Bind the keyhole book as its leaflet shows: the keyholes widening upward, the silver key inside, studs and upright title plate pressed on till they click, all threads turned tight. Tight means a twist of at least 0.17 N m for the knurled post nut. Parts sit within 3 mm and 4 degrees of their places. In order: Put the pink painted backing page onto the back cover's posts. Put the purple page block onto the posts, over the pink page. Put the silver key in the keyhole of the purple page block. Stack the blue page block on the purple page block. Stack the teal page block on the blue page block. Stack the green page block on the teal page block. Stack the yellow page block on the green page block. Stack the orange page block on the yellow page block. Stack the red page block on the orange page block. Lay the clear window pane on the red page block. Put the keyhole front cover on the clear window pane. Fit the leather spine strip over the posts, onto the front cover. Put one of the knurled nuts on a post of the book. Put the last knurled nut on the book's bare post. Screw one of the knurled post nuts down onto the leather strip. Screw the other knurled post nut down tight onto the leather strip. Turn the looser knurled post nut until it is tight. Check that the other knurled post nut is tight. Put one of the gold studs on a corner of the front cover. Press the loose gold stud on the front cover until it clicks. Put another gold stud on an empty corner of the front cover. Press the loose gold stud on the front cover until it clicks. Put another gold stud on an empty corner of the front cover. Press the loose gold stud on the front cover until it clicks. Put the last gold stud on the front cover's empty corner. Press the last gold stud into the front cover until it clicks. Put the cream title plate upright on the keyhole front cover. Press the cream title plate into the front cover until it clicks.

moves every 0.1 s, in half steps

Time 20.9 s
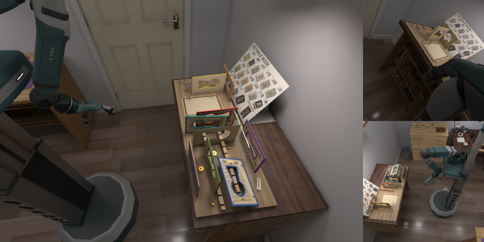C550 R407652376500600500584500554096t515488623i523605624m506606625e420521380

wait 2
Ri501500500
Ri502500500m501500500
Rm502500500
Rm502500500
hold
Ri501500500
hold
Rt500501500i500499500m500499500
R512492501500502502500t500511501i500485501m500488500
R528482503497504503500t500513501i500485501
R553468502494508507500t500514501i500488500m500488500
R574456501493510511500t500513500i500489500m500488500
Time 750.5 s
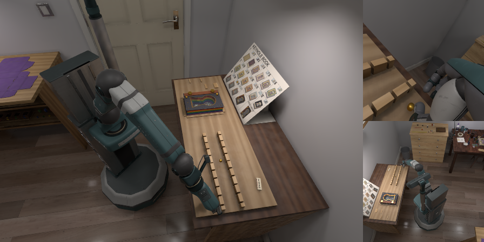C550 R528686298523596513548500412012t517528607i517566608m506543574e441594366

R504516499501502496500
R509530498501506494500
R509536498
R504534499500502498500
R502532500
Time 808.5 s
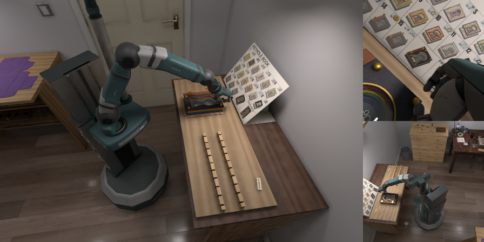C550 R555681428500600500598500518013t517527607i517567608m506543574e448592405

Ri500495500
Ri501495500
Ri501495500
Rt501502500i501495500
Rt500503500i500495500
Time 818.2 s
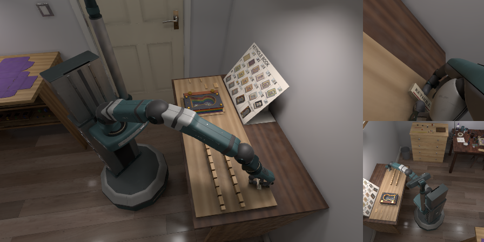C550 R583697318497598480599500484007t518530607i518559608m507544564e476629366

R498474500t499499499i500496498
R500466500m500500501
R500460500m500499502
R500462500i501498499m500499503
R500470500
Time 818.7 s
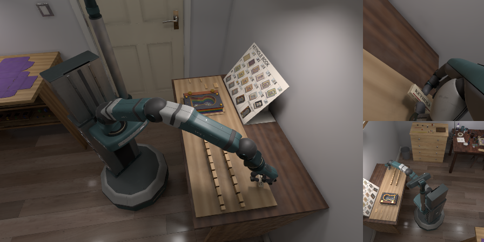C550 R582688318497598480599500484008t517528606i518558608m507544565e475626366

hold
hold
hold
R499496520500498500500
R495492546500496500500t500502500i500497499
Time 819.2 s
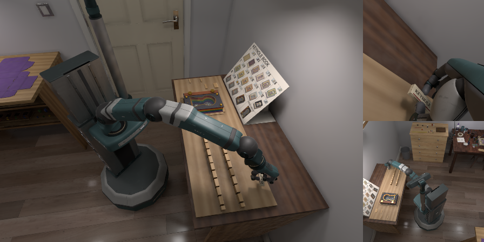C550 R582686319497598480599500484008t517528606i519558608m507544566e475625367

R491486574502494499500
R488486592502492499500
R485484605502488500500
R480482608504488501500t500502499i500496498
R477482607504490501500i501495497m500500499
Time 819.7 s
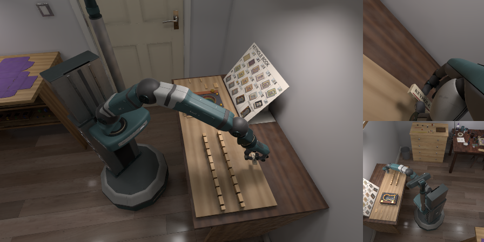C550 R579682343499598481600499493007t517529607i518558608m507544566e468610378

R473482607504488501500t500503498m500501498
R471482606504488501500i501494497
R467480605504488501500t500504498i501493497m500501498
R463482604504488501500
R459482603504488501500t500504497
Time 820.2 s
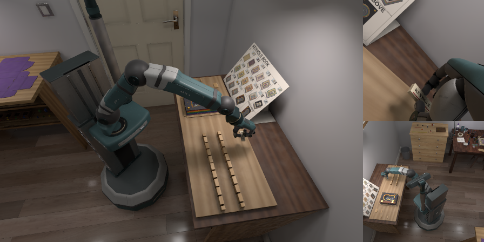C550 R570678370502599484600499504007t518530607i518559609m507545564e458598389

R456482599503488503500t500503497m500500499
R458482591503488503500
R464486572504492501500
R473490551502494500500
R485496527
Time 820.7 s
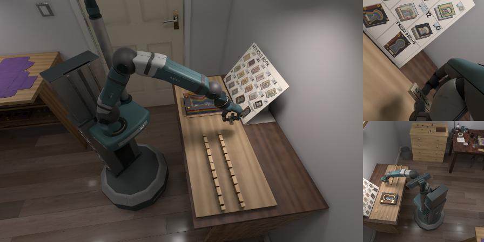C550 R560674391503599486599499512007t518531607i518559609m507545563e448591395

R495498511t499502497i501493496
Rt499500498i501495497
Ri501496498m500500502
Rt499500499i501496498m500499503
hold
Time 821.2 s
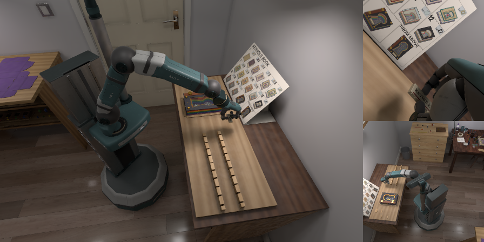C550 R559674392502599486599500513007t518529606i518558608m507545565e447591396

B497500500
B488500500
B476500500
R498498501500500500500 B463500500
R498498501 B452500501
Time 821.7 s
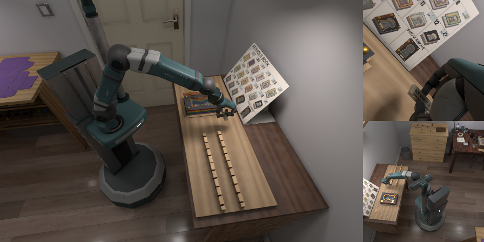C550 R552674398502599487599500513007t517529606i519558608m507544566e440591401

B444500501
B438500501
B435500500
B436500500
B439500501
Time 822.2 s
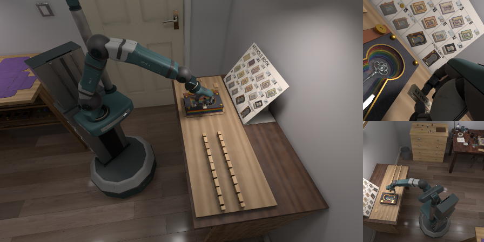C550 R527674419502599487599500513007t517529606i519558608m507544566e415591422

B445500501
B453500500
B463500500
B475500500
B488500500
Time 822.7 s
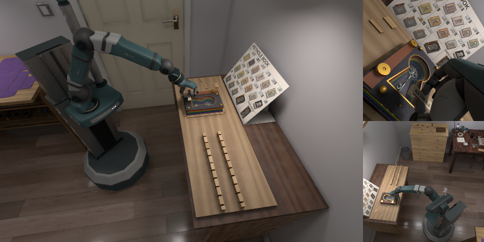C550 R509673433502599486599500513007t517529606i519558608m507544566e397591436

hold
hold
hold
hold
hold
